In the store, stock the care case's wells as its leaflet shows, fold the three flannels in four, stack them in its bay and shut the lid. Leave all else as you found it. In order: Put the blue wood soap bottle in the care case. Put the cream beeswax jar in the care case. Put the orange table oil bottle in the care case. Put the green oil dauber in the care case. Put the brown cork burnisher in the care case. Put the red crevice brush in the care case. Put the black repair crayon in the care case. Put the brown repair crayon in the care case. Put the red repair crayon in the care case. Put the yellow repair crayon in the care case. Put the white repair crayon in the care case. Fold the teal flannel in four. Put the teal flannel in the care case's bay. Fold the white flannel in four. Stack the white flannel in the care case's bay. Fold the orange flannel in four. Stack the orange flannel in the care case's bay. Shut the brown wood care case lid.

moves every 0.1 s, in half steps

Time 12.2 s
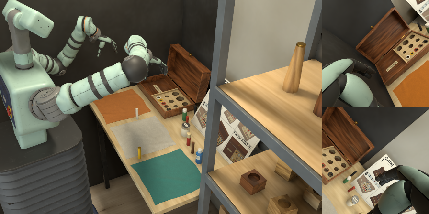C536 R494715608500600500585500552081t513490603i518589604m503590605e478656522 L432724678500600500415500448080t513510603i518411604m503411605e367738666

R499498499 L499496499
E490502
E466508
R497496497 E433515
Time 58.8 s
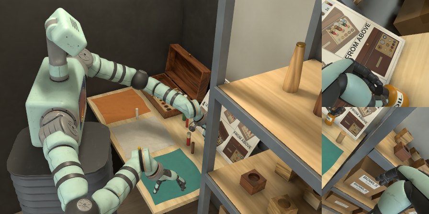C536 R509755476500600500597500524081t513490603i518589604m503590605e449701407 L560786577500600499400500502013t513476604i517449605m503451605e475727618

L497478501t501488497
L497458501e506480513
L497440501m500505498e509472518
L497426503t501487496i499508497
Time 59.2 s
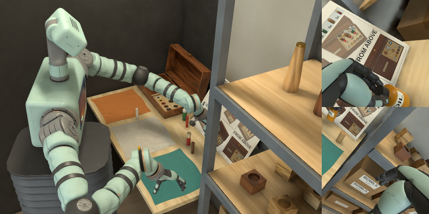C536 R509755476500600500597500524081t513490603i518589604m503590605e449701407 L560776577500600499400500502013t513477604i518449605m504452606e476723621

L496420505t501485496i499509497m500505497
L495422509t501484495i499510497
L481444531t501483495i499511496m500506497
L470466557500498500500
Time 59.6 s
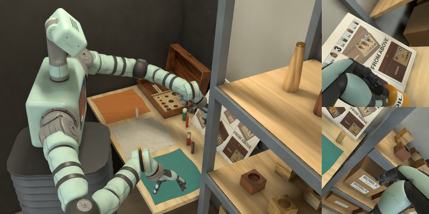C536 R509755476500600500597500524081t513490603i518589604m503590605e449701407 L558762582500600499400500502013t513476604i518449605m503452605e476717628

L463484572500496500500
L462494574
L462498574501496503500
L462498574
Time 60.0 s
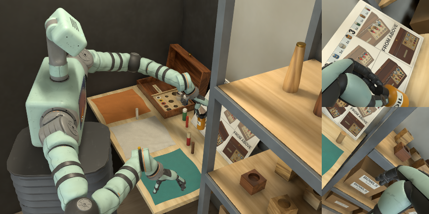C536 R509755477500600500597500524081t513490603i518589604m503590605e449701407 L550762598500600500400500499013t513476604i518449605m503452605e467716641

L462496574500496500500
L463496572e454482550
L462498574500498500500e455478546
L462498574500496500500
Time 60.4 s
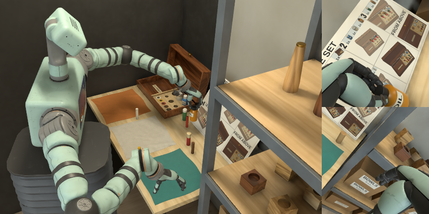C536 R509755477500600500597500524081t513490603i518589604m503590605e449701407 L542762614500600500400500497013t513476604i518449605m503452605e457713653

L462498574
L461496571499496502500
L461496571
L463496572502496501500
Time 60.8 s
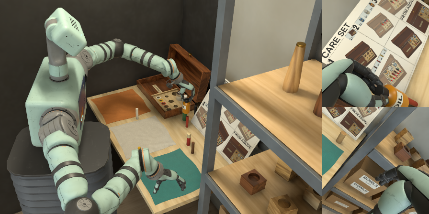C536 R509755477500600500597500524081t513490603i518589604m503590605e449701407 L533761631500600499400500494013t513476604i518449605m503452605e445708661

L463496572
L463496572500498500500
L463498572500496500500
L463498572
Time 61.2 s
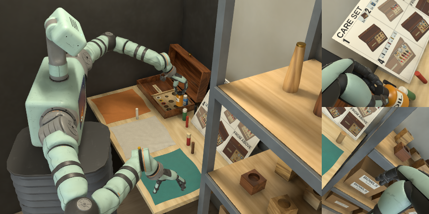C536 R509755477500600500597500524081t513490603i518589604m503590605e449701407 L526762647500600500400500491013t513476604i518449605m503452605e435702667

L463496572500496500500
L463496572500496500500
L469496574502496501500
L476496576502494501500
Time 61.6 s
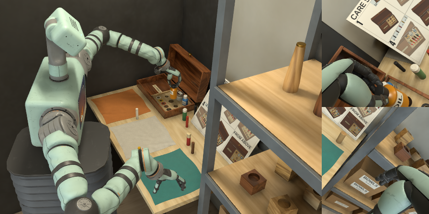C536 R509755477500600500597500524081t513490603i518589604m503590605e449701407 L518761663500600500401500488013t513476604i518449605m503452605e426695669

L486496578500492500500
L496496579500490500500
L507496578500490500500
L512498578502488501500
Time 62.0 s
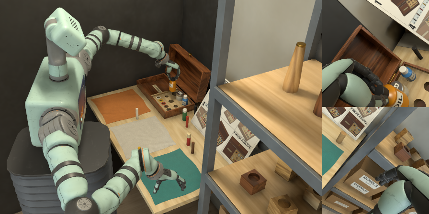C536 R509755477500600500597500524081t513490603i518589604m503590605e449701407 L519761681500600500402500481013t513476604i518449605m503452605e426695669

L517502575502488501500
L517510569502490501500
L514530547503492499500
L509544522
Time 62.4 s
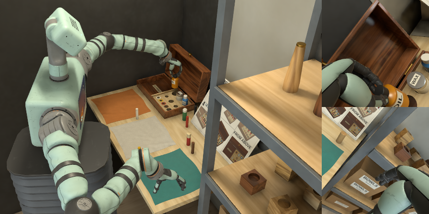C536 R509755477500600500597500524081t513490603i518589604m503590605e449701407 L522767694500600500403500475013t513476604i518449605m503452605e432702667

L504542506
L502530501
L501516498t501486496i499509497m501505498
Lt501488497i500508498m501504499
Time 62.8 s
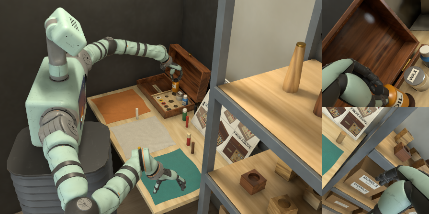C536 R509755477500600500597500524081t513490603i518589604m503590605e449701407 L523773695500600501403500475013t513476604i518449605m503452605e434707666

L499496497500500500500m500504498
hold
Li499508497
hold
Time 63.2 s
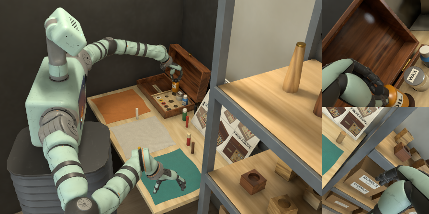C536 R509755477500600500597500524081t513490603i518589604m503590605e449701407 L523773695500600500403500475013t513477605i518449606m503452605e435708665

hold
hold
L498494495
hold
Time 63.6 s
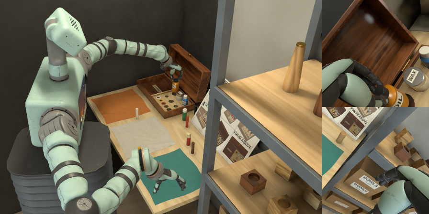C536 R509755477500600500597500524081t513490603i518589604m503590605e449701407 L523773694500600501403500475013t513477605i518449605m503452605e434707666

hold
hold
L498498499498500499500
L498504499496500499500
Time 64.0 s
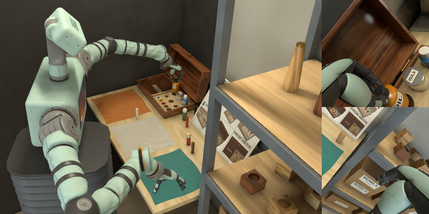C536 R509755477500600500597500524081t513490603i518589604m503590605e449701407 L523773694500600500403500475013t513477605i518449605m503452605e434707666

L498506499496500501500
L498506499494500500500
L498508499496500501500t501486496i499509497
L496508499t502485496i499510497m501505498
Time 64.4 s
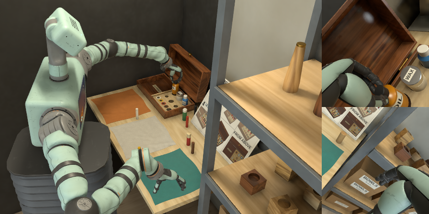C536 R509755477500600500597500524081t513490603i518589604m503590605e449701407 L523776694500600496403499475013t513477605i518449605m503452605e436710664

L499504497t502483495i499511496
L499502497
L498502499
L496502499
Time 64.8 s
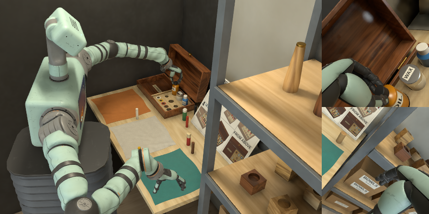C536 R509755477500600500597500524081t513490603i518589604m503590605e449701407 L523778694500600496403499475013t513476605i518449605m503452605e436711664

L497500497
L498500499
L498502499
L499504497
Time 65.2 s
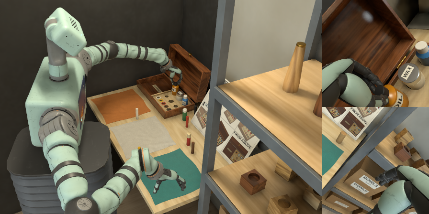C536 R509755477500600500597500524081t513490603i518589604m503590605e449701407 L523779694500600496403499475013t513476605i518449605m503452605e436712664

L499504497
L498504499
L498506499
L498508499
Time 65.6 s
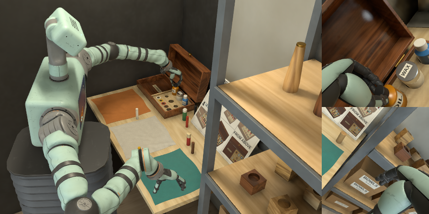C536 R509755477500600500597500524081t513490603i518589604m503590605e449701407 L523781694500600496403499475013t513476605i518449605m503452605e437713663

L499506497
L499502497
L496502499
hold
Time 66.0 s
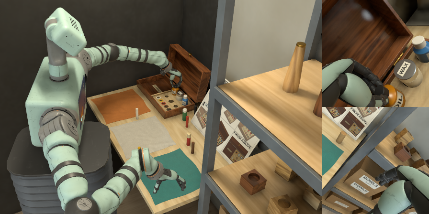C536 R509755477500600500597500524081t513490603i518589604m503590605e449701407 L523783694500600496403499475013t513476605i518449605m503452605e438714662

L498500499
L499500497
L499500497
L498502499
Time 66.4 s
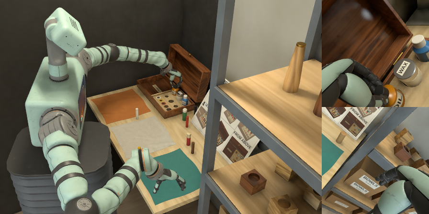C536 R509755477500600500597500524081t513490603i518589604m503590605e449701407 L523783694500600496403499475013t513476605i518450605m503452605e438715662

L499504497
hold
L500498500
hold
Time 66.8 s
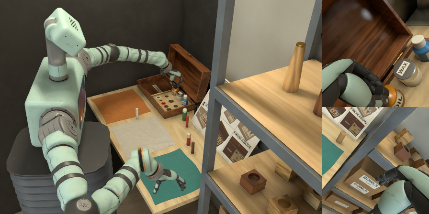C536 R509755477500600500597500524081t513490603i518589604m503590605e449701407 L523783694500600496403499475013t513476605i518450605m503452605e438715662

L498498499
hold
hold
hold
Lt501486496i500509497m500504498
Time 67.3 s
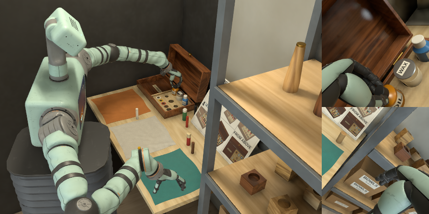C536 R509755477500600500597500524081t513490603i518589604m503590605e449701407 L523783694500600496403499475013t513476605i518450605m503452605e438715662

Lt500494499i500504499m500502500
Lt500501500i500499500m500499500
Lt500501500
Lt500501500i500498500m500498500
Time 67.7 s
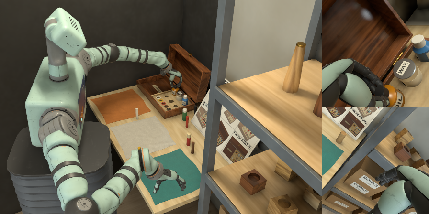C536 R509755477500600500597500524081t513490603i518589604m503590605e449701407 L523783694500600496403499475016t512479605i518448606m503451605e438715662

Lt500502500i500498500m500497500
Lt500504500i500495500m500494500
Lt500508500i500491500m500489500
Lt500506500m500490500
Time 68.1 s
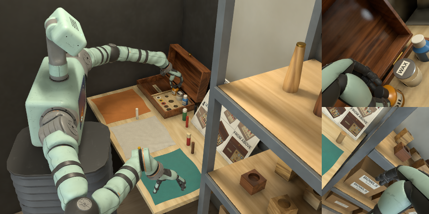C536 R509755477500600500597500524081t513490603i518589604m503590605e449701407 L523784694500600496403499475028t512484605i518442606m503443605e438715662

Lt500502500
Lt500498500
hold
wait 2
L499478497t500503500i500497500m500497500
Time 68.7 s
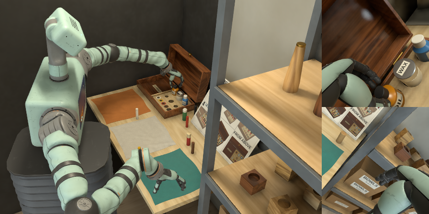C536 R509755477500600500597500524081t513490603i518589604m503590605e449701407 L523783694500600496403499475032t512483605i518438606m503438605e438715662

L498458495t500504500i500496500m500496500
L489450482
L481454464
L475472443
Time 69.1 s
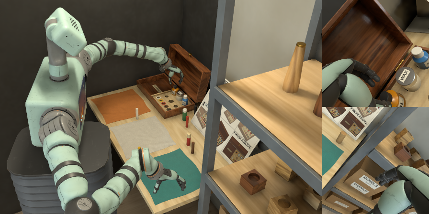C536 R509755477500600500597500524081t513490603i518589604m503590605e449701407 L521775690500600496403499474039t512486605i518435606m503435605e432707666

L476488426
L491496421498502499500
L509498418500502500500
L523498419502504501500
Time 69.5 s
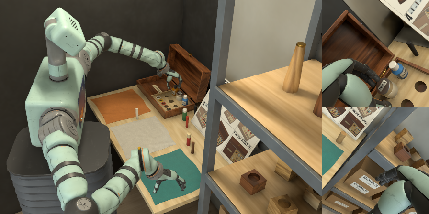C536 R509755477500600500597500524081t513490603i518589604m503590605e449701407 L520774674500600497403499475039t512487605i518435606m503434605e428703668

L533496422
L534496425500504500500
L534496425503504499500
L534496425
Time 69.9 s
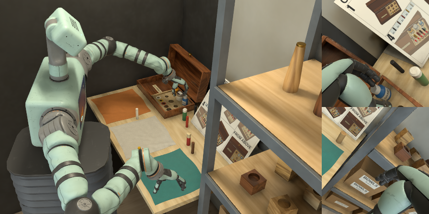C536 R509755477500600500597500524081t513490603i518589604m503590605e449701407 L527774657500600498402500478039t512487605i518435606m503434605e435708665

L533500429503502499500
L527520439
L519542456500502500500
L510554478500502500500
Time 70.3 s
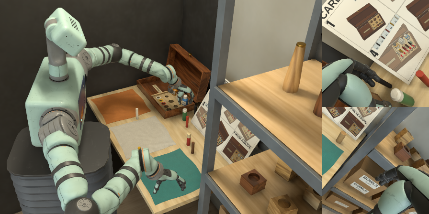C536 R509755477500600500597500524081t513490603i518589604m503590605e449701407 L534779644500600499402500479039t512487605i518435606m503434605e442716660

L503554492
L498546499
L496534501
L498516499
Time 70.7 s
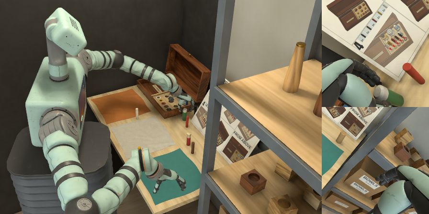C536 R509755477500600500597500524081t513490603i518589604m503590605e449701407 L534789643500600499402500480039t512487605i518435606m503434605e443722657

hold
L498496499
hold
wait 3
L497498501
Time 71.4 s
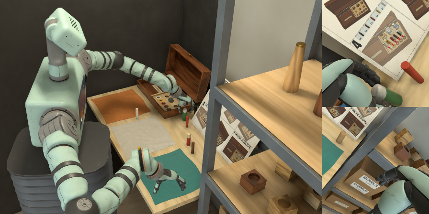C536 R509755477500600500597500524081t513490603i518589604m503590605e449701407 L534790643500600499402500480039t512487605i518435606m503434605e443722657

hold
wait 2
Lt500493500i500506500m500505500
L496498501502500501500
Lt500493500i500506500m500505500
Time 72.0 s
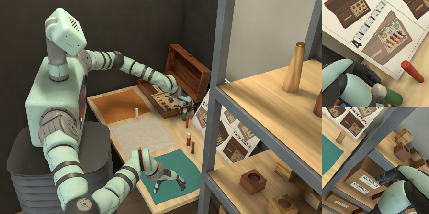C536 R509755477500600500597500524081t513490603i518589604m503590605e449701407 L534790643500600500402500480031t512483605i518439606m503438605e443722657

Lt500494500i500506500m500505500
L498496499t500494500i500506500m500505500
Lt500495500i500506500m500505500
Li500507500m500505500
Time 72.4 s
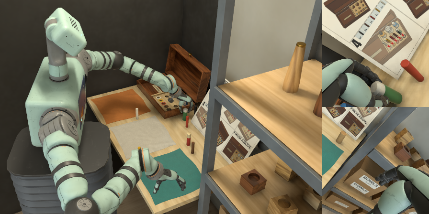C536 R509755477500600500597500524081t513490603i518589604m503590605e449701407 L534790643500600500402500480020t512477605i518444606m503443605e443722657

Lt500500499i500501499m500505500
Lm500505500
Lm500505500
Lm500505500
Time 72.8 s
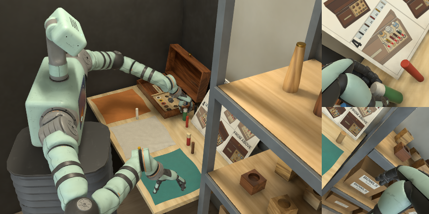C536 R509755477500600500597500524081t513490603i518589604m503590605e449701407 L534790643500600500402500480019t512478605i518445605m503449606e443722657

Lt501496500i500502500m500501500
Lt501491498i499505499m500501499
Lt501487497i499508498m500502498
Lt501486496i499509497m501503498
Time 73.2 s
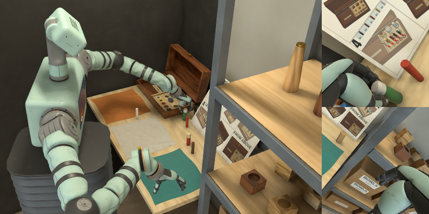C536 R509755477500600500597500524081t513490603i518589604m503590605e449701407 L534790643500600500402500480015t513476604i518445605m503450605e443722657

Lt501491498i500508498
L498494499
L498478499
L498458499m500502499
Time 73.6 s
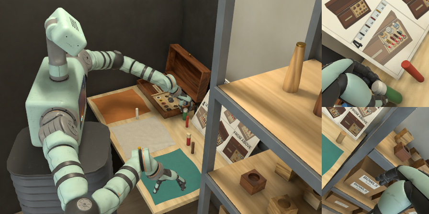C536 R509755477500600500597500524081t513490603i518589604m503590605e449701407 L534789643500600500402500480015t513476604i518446605m504451605e443721657

L497442501
L496432505
L486442523500502500500
L473460542500504500500
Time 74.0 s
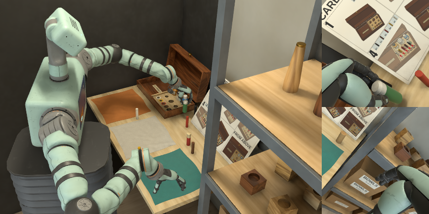C536 R509755477500600500597500524081t513490603i518589604m503590605e449701407 L533776646500600501402500480015t513476604i518446605m504451605e441714661

L462478557498506499500
L459490564498506499500
L462500561500504500500e469470517
L468506550500504500500
